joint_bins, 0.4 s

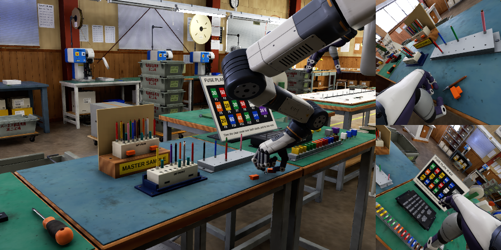R joints 10 139 -50 130 -34 3 153, 356 -471 322, 0 0 -100, 100 0 0, 96, tips 15 -12 123, 21 106 124, 4 106 125, -13 107 122, -28 104 102. L joints 59 3 -118 98 -151 101 -36, 371 -12 12, 3 2 -100, -85 -52 -3, 10, tips 17 -29 106, 18 -65 108, 6 -43 74, -10 -40 66, -21 -40 59. Torso joints 813. Base. Camera -24 963 372, 58 -79 -20, -80 -59 2

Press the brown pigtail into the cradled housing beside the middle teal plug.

128 128 128 128 128 128 128 255 128 128 128 128 128 128 128 128 128 128 128 128 128 128 128 128 125 130 122 130 126 125 27 128 128 128 128 128 128 128 128 128 128 128 128 128 128 128 128 128 128 128
